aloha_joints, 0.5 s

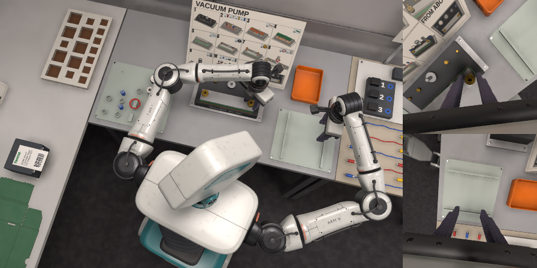R joints 103 49 -86 90 99 -104 120, 490 -277 983, 0 0 -100, 98 22 0, 56. L joints 96 8 -84 75 94 -98 -135, 492 0 938, 0 0 -100, -38 -93 0, 36. Torso joints 295. Base. Camera -69 -76 2267, 26 14 -96, 45 -89 -1
[1.675, 0.143, -1.469, 1.303, 1.638, -1.709, -2.358, 0.28, 1.790, 0.851, -1.499, 1.577, 1.724, -1.807, 2.097, 0.44, 0.295, 0.000, 0.000, 0.000]

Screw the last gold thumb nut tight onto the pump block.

[1.695, 0.140, -1.491, 1.296, 1.662, -1.699, -1.254, 0.28, 1.795, 0.849, -1.497, 1.572, 1.727, -1.813, 2.096, 0.44, 0.292, 0.000, 0.000, 0.000]
